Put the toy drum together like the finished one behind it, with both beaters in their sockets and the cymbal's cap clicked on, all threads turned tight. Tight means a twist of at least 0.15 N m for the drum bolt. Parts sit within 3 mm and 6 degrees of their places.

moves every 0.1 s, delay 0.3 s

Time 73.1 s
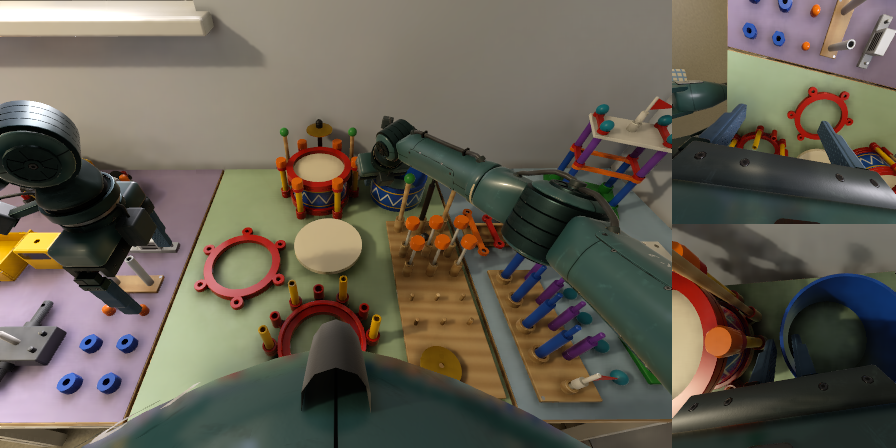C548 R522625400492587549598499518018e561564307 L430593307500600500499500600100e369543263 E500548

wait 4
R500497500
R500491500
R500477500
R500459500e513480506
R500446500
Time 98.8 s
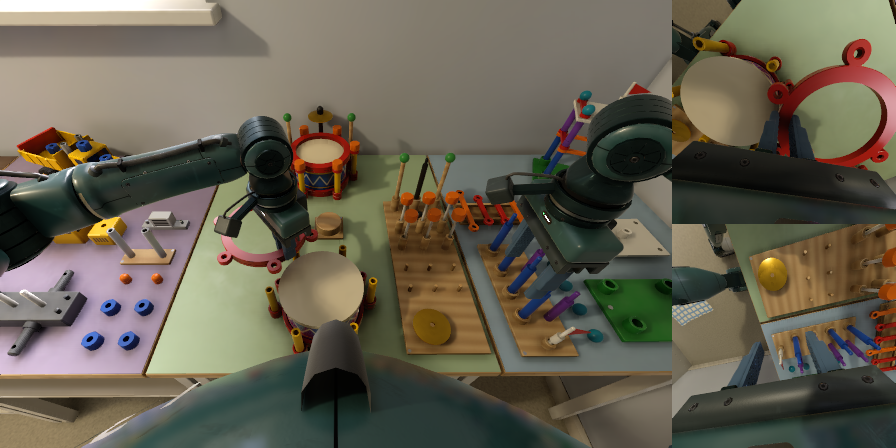C548 R565592307501600499500501600059e627536266 L478609327499600499435500576015e406558300 E500548

L544497472500488500500
L544497473500488499500
L533500479500490499500
L516504490
L504505498
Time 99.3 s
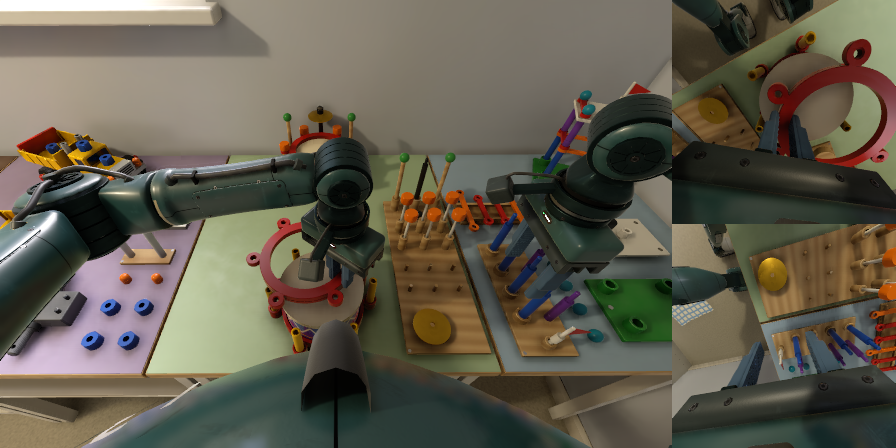C548 R565591307501600499500501600059e627536266 L502606312500600500419500559015e425561306 E500548

L500502500500500500500
hold
hold
hold
hold
hold
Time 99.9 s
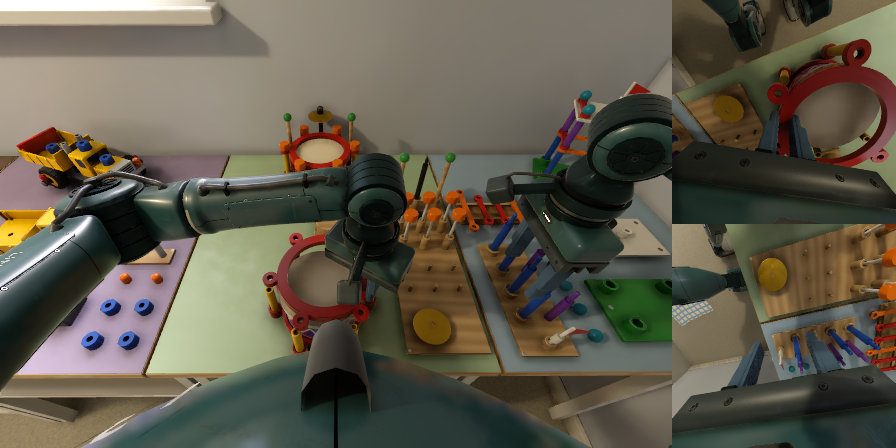C548 R565591307501600499500501600059e627536266 L508608308500600500416500554015e434563307 E500548

hold
L498504499500501501500
L496508497499502501500
L495509496499502501500
L495508496500502501500
L496508497
L498508499500501500500
L500508500
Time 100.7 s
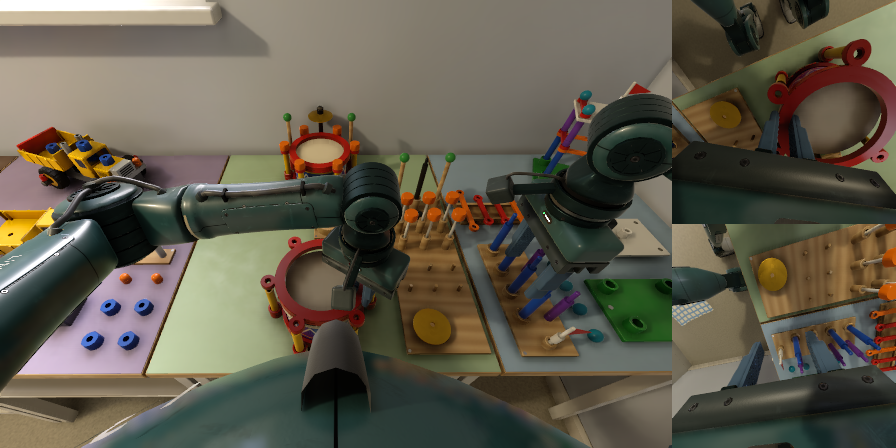C548 R565591307501600499500501600059e627536266 L507611307499600499417500556015e433564306 E500548

L500507500
L500504500
hold
hold
R489500517501513500481 L500501500500500500521
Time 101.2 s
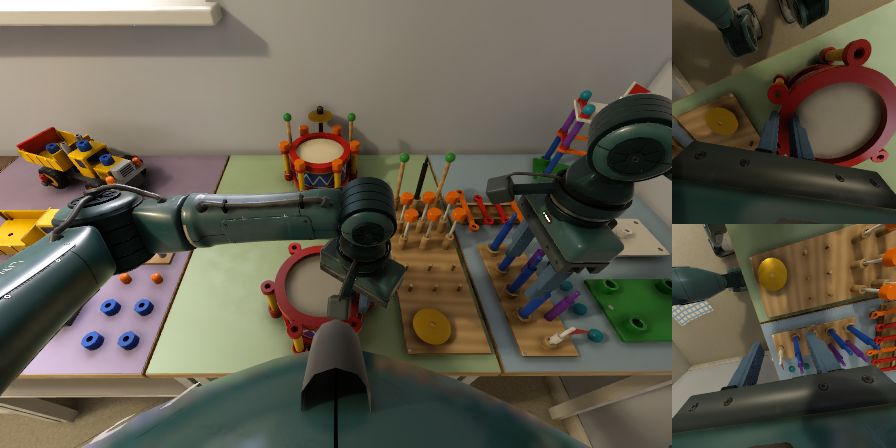C548 R565591307501600499500501600059e627536266 L506615306499600499418500557015e432566305 E500548

R479500533501527500500
R473504541500533500500
R472508542500535500500 L500497500
R472510542501536500500e470501539 L500485500
R472510543501536500500e468501536 L497473500500501500500
R472510543501536500500e466503533 L481473500500507500500
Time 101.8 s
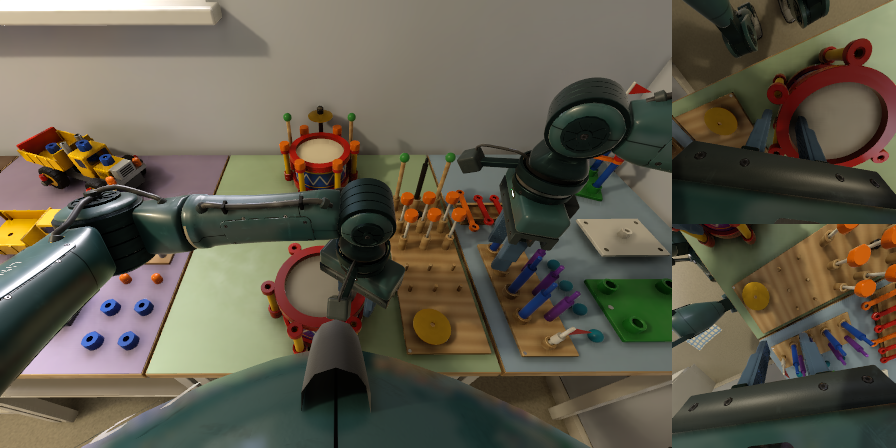C548 R558592319501600500531500595040e620536278 L506615307499600499418500557036e432566305 E500548

R473510542501535500500e465504530 L462480500500513500500
R473510542501535500500 L452484500500517500500
R475511538501532500500 L449487499500518501500
R484510525501521500500 L448488500500519501500
R494507509 L448490500500519500500
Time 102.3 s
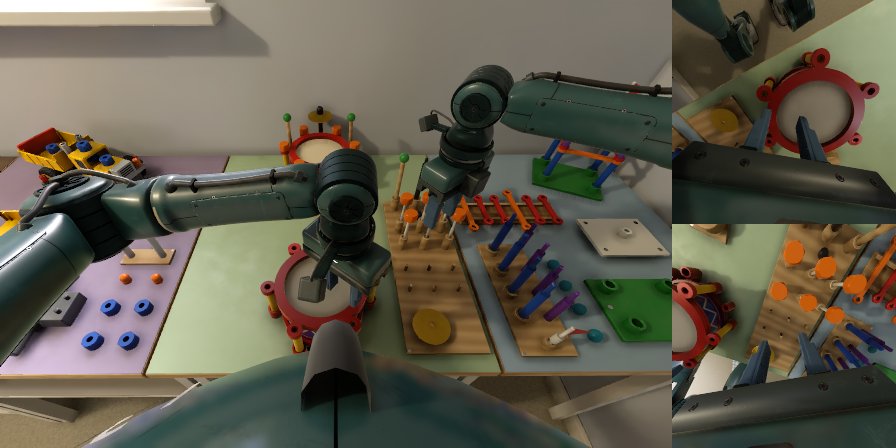C548 R543597342501600500583499555040e601537297 L498604307499600500424500565036e424561306 E500548

R500504501501501501500 L448490499500518500500
R501502500 L448490499500519501500e453484470
L448489500500519501500
L448489500499519501500
L447489500500519501500
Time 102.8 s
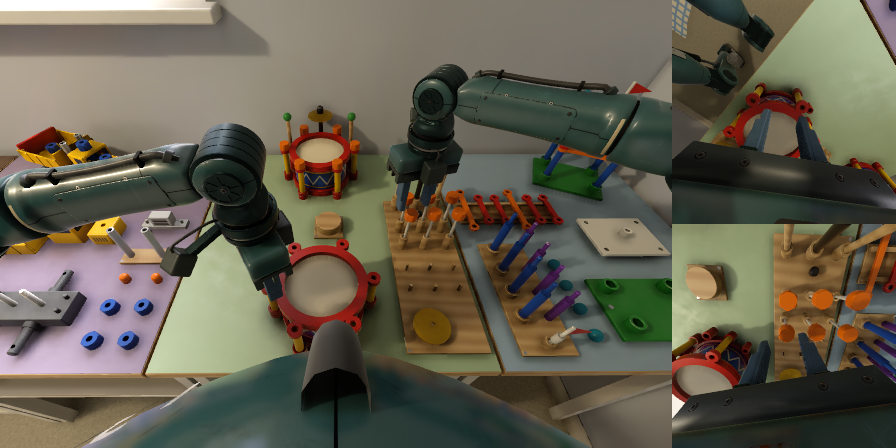C548 R535602353501600500596499526040e591540304 L470598306500600500450500587036e397555295 E500548

L448490501500519501500
L450494500500518501500
L456498500500516501500
L474500500500509500500
L491501500500503500500
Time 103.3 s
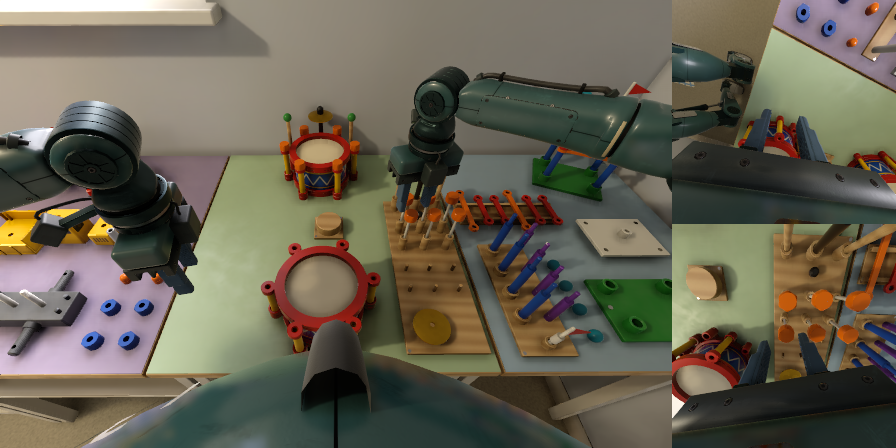C548 R536602353500600500596499527040e591540304 L442592306499600500484500599036e375547274 E500548

hold
hold
R502509501499500501500 L500500500
R503518501499500502500
R503520501499500502500
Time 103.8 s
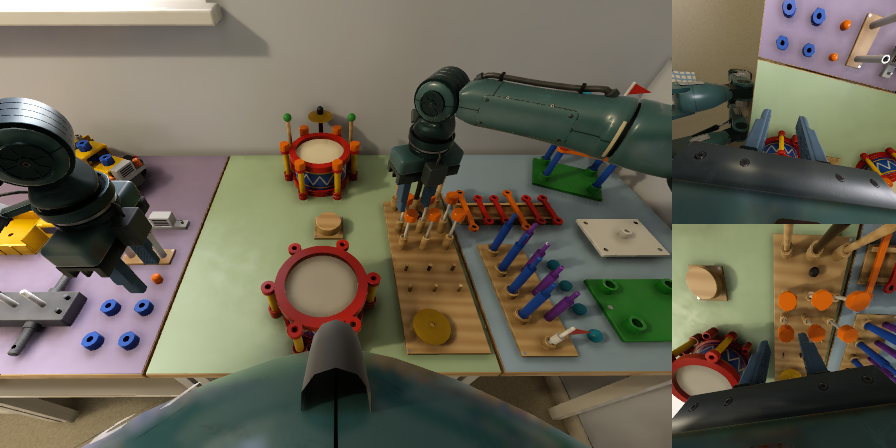C548 R536602353500600500596499527040e591540303 L429592306499600500499500600036e369544262 E500548

R501516500
R500509500
hold
hold
hold
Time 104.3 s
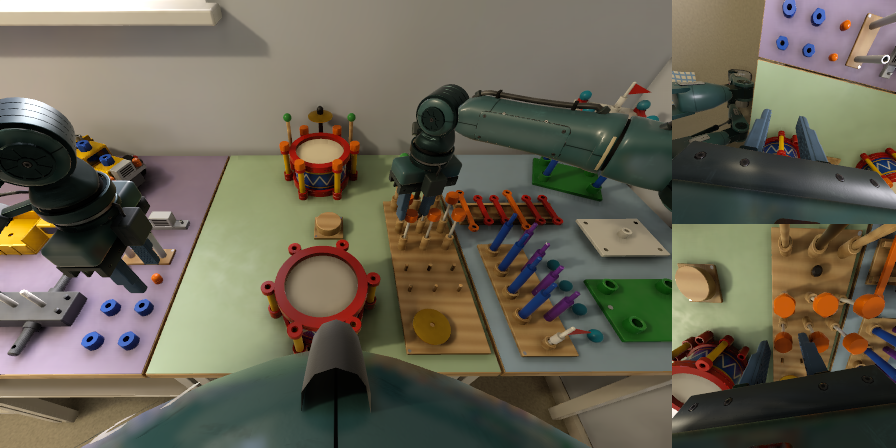C548 R537609353498600499596502526040e592544303 L430592306499600500498500600036e369544263 E500548

R500500500500500500476
hold
hold
hold
hold
